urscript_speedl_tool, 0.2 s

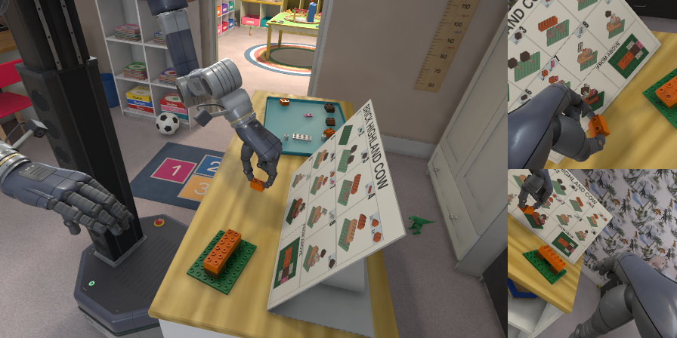R -241 384 334, 42 90 -14, 89 -44 -14, 96, tips 15 -12 123, 21 106 124, 4 106 125, -13 107 122, -28 104 102. L 35 426 520, 0 100 0, -86 0 50, 14, tips 15 -28 124, 15 -68 125, 6 -45 63, -10 -42 56, -22 -42 51. Base. Camera 1311, 3 61 80, 100 -6 0

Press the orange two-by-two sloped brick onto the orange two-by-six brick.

speedl(in_tool([0.000, 0.000, 0.000, 0.00, 0.00, 0.00]), a=5) # right
rq_move(0) # right
set_thumb([0.000, 0.000, 0.000]) # right
set_index([0.000, 0.000, 0.000]) # right
set_middle([0.000, 0.000, 0.000]) # right
set_ring([0.000, 0.000, 0.000]) # right
set_little([0.000, 0.000, 0.000]) # right
speedl(in_tool([0.246, -0.020, -0.003, 0.00, 0.01, -0.10]), a=5) # left
rq_move(254) # left
set_thumb([0.000, 0.000, 0.000]) # left
set_index([0.000, 0.000, 0.000]) # left
set_middle([0.000, 0.000, 0.000]) # left
set_ring([0.000, 0.000, 0.000]) # left
set_little([0.000, 0.000, 0.000]) # left
set_base([0.000, 0.000, 0.00])
